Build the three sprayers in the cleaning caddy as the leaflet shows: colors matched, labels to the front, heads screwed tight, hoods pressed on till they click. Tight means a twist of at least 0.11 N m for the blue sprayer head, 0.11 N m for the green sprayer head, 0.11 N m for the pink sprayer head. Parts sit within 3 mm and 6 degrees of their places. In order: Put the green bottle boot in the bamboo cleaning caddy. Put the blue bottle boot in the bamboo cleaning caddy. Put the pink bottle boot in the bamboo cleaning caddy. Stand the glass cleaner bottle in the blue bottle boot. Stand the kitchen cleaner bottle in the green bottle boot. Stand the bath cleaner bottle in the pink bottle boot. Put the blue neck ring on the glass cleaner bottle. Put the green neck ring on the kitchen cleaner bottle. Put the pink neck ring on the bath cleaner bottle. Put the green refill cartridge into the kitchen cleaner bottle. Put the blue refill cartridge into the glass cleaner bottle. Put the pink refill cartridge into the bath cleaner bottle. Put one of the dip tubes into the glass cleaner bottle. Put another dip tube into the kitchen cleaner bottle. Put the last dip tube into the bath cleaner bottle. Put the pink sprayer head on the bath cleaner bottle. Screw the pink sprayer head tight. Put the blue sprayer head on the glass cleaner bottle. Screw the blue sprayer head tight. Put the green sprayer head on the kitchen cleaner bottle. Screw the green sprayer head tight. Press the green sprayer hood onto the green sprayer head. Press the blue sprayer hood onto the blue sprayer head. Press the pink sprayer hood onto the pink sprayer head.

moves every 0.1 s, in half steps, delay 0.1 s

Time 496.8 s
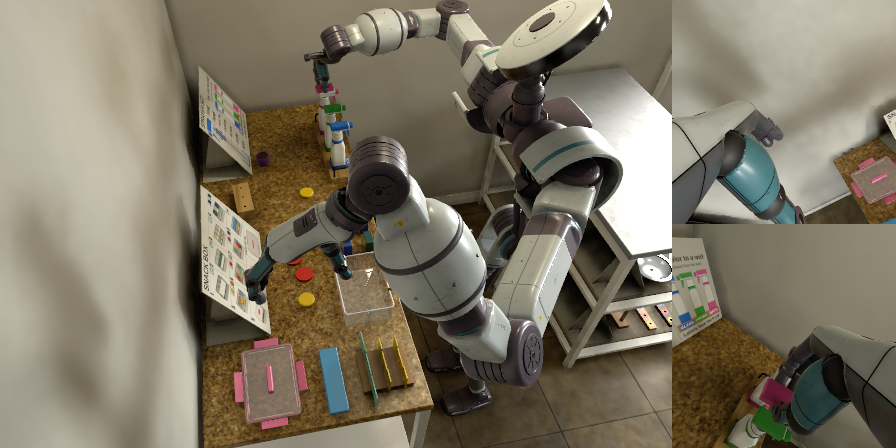C547 R483771678501600500474500597022t522538653i533581654m509581654e597724695 L483677380500600500598500521119t521514652i530370654m506370654e569715369

R499542603502510500500e524508502
R499560575502506500500e514508500 Le500502500
R497562544504504503500e510504500
R503570521 Le496508497
R497548506
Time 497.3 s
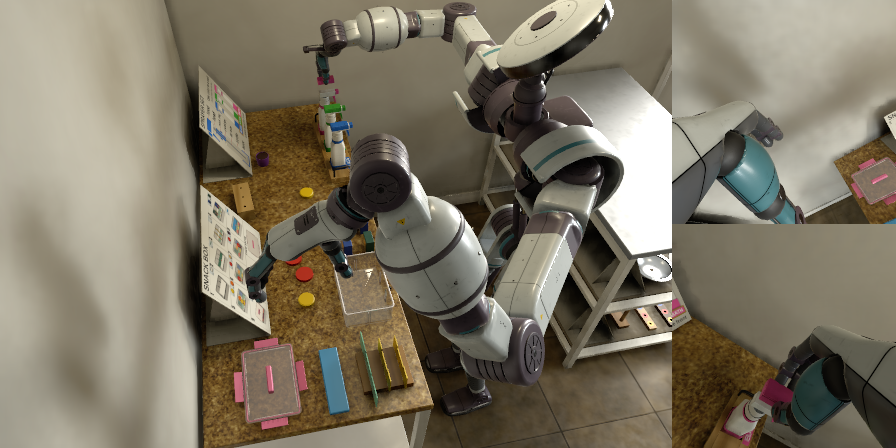C547 R484781701501600500481500598022t522538653i533581654m509581654e603726695 L483677380500600500598500521119t521514652i530370654m506370654e569715369

R496524501
R504522501
hold
hold
hold
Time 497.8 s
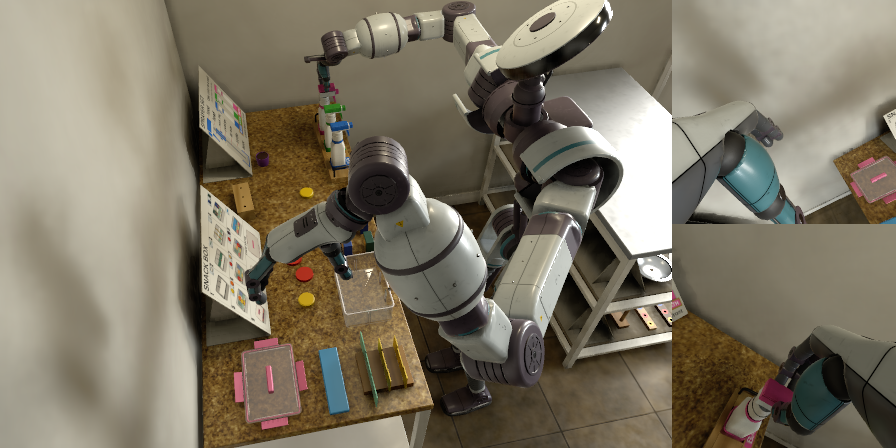C547 R483788702500600501482499598022t522538653i533581654m509581654e603725695 L483676380500600500598500521119t521514652i530370654m506370654e569715369

hold
R500500500502500500500
R501500496511498504500e500504500
R499502492523496506500 Le500502500
R500502488531498507500
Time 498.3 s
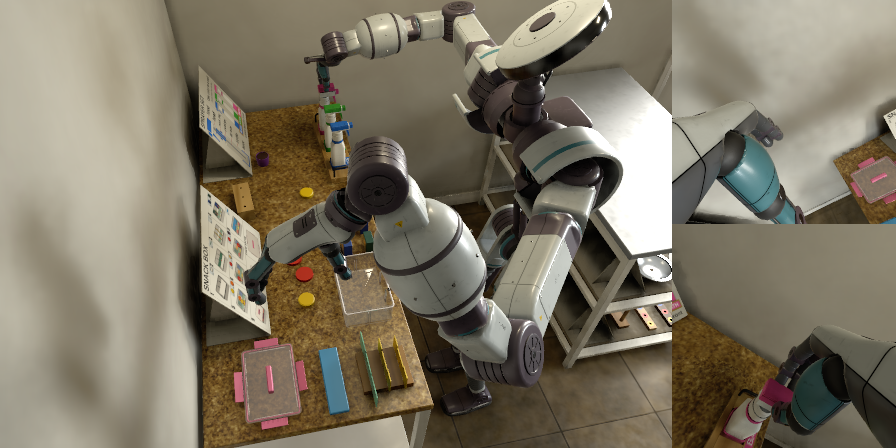C547 R483789702499600504481496598022t522538653i533581654m509581654e603725695 L483677380500600500598500521119t521514652i530370654m506370654e570715369

R504514487532500505500
R498506489521500506500
R499510496
R501510504
R498502510498500500500
